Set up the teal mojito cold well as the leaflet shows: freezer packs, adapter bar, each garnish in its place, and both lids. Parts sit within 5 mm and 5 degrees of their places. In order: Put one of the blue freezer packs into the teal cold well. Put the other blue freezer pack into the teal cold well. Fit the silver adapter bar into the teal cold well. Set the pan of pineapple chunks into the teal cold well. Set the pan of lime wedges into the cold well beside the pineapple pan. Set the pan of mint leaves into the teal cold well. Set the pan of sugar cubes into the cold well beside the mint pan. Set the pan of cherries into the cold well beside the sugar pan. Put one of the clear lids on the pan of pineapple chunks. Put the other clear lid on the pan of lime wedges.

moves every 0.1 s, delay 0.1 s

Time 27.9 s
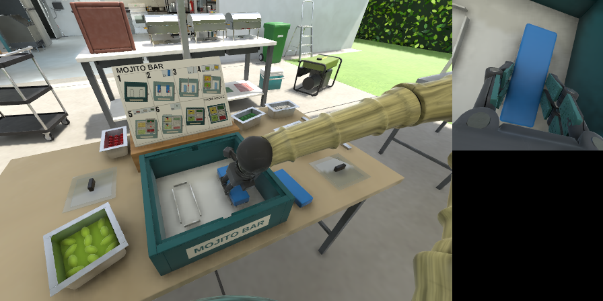C539 R506620355483590540592499540056e630532337 E492539

R501504498500500500500
R501505500499500500500
R500506501499500500500
R500505500499500500500
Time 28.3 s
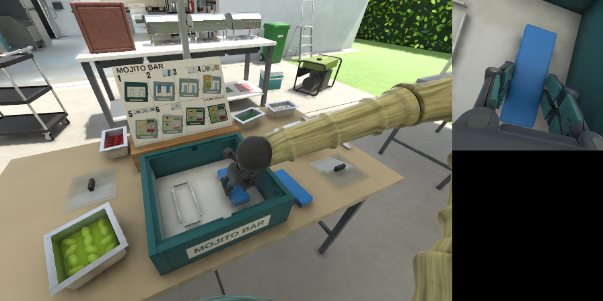C539 R506621355484591538592500540056e630532337 E492539

R500505500
R500505500500500500500
R500505500
R500505500500500500500
hold
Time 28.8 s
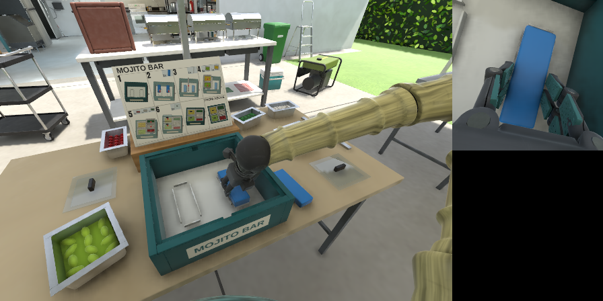C539 R506622355484592537592500540056e630532338 E492539

hold
R500502500
R499499501
R498497504
R497496506
R497498505
R498500503501500500500
